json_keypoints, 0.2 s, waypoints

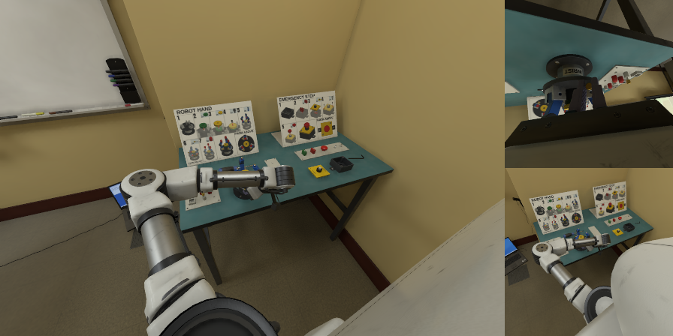R 672 -223 929, 61 27 -75, -39 92 1, 11. Base. Head -26 41. Camera 246 -37 1452, 68 -33 -65, -44 -90 0
{"arm": {"points": [598.8, -254.8, 1018.7, 678.0, -237.4, 928.9, 665.8, -208.4, 929.2]}, "base": [0.0, 0.0, 0.000], "head": [-0.451, 0.711]}

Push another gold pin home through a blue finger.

{"arm": {"points": [600.3, -253.7, 1019.7, 678.0, -230.0, 930.9, 670.1, -211.5, 931.1]}, "head": [-0.448, 0.712]}
